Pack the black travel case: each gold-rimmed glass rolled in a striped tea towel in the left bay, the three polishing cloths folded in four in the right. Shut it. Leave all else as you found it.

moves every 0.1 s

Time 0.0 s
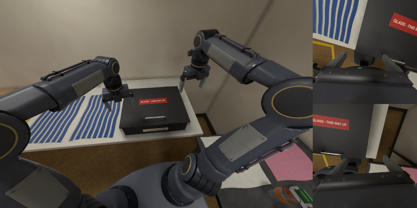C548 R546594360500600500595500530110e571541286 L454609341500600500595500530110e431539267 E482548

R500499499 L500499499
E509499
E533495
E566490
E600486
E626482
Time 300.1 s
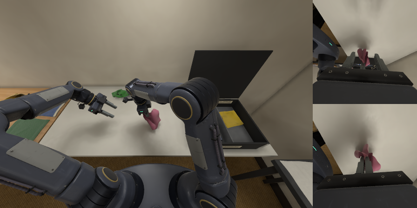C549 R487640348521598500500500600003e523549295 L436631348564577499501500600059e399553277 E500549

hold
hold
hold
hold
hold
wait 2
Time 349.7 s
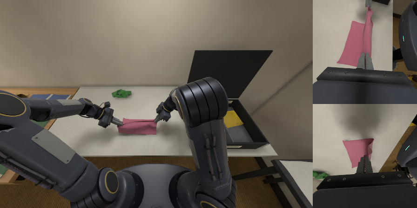C549 R498650343451586487509490401002e523547292 L445650338565576499509491401002e411548285 E500549

R502514514492500499500 L496514514491500500500
R502514514492499499500 L496515514491500500500
R502515514492499499500 L496515514491500501500
R502515514492500499500e492526525 L497514513491500501500
R502515514491500498500 L497515513491500500500
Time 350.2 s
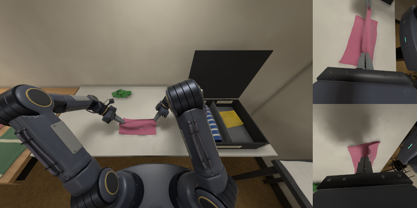C549 R497657350452584475509476403002e519559306 L444657345566574488508477403002e409558299 E500549

R502514514491500498500 L496515513491500500500
R502514513492500499500 L496515513491500501500
R502514513492500499500 L497514513491500501500
R502512513492500499500 L497513513492500501500
R502510512494499499500 L496510512493500501500
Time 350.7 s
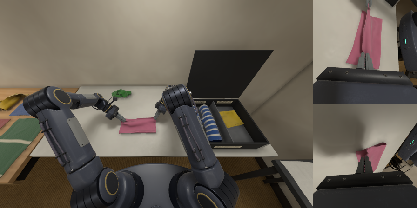C549 R497665358453579461508459409002e519572318 L444665353567570476508460409002e410569311 E500549

R503508509495499500500 L497508509495500500500
R503506506496500500500 L498505506496500500500
R503502503 L498502502
R503500501 L498501500499501502500
hold
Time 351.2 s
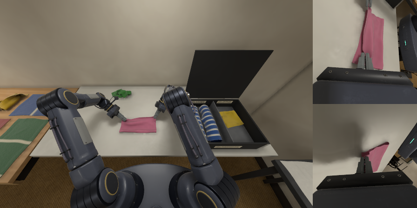C549 R496668361453577456508454411002e520578322 L443668357568567472508455411002e410575316 E500549

L498499499
hold
R503499498501501499500 L497499500500502501500
R503499496501503499500 L497499502500504501500
R502499494500506500500 L496500505500506501500
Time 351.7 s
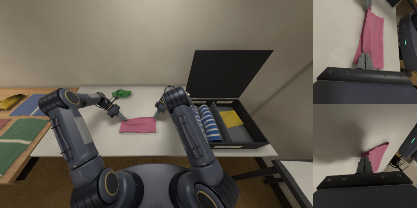C549 R496668361453577457506455411002e519577321 L443668357567568470506455411002e411576317 E500549

R502500493500507500510 L496500506500508501510
R502500494500506500507 L496500505500507501506
R503499497500503500512 L497499503500504501511
R503499500 L497499502
R504499501501500499519 L497499501500501502519
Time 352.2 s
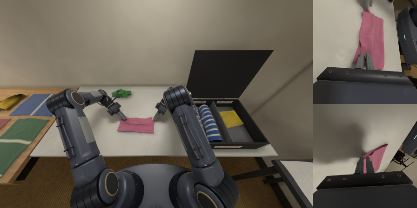C549 R497668359449577462498454411009e520575320 L442668360564568464498455411006e412579320 E500549

R501498502 L500499502500501501500
R500498503502500500504 L502498503501501500506
R501499505503500500500 L502499506503500500500
R501499508504500500500 L501498508504500500500
R501499511505500500500 L501498510505500500500
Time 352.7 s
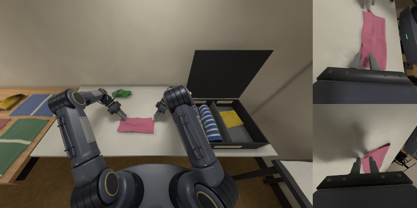C549 R497668362449579465497458409025e520574320 L441668363564569466498458409025e412580320 E500549

R501498512506500500500 L501498512506500500500
R501496511507500500500 L501496512507500500500
R501492510509500500504e497494495 L501492511508500500504
R501485507511500500500 L501485508511500500500
R501479505512500500505 L501479504512500500505
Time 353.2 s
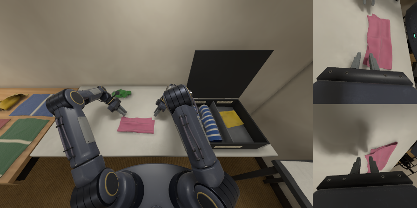C549 R497666367450583474497469405025e519571317 L442666369564573474498469405025e412577318 E500549

R501480502510500500500 L501479502511500500500
R501485501508500500500 L501485502508500500500
R501492501 L501492501
hold
hold
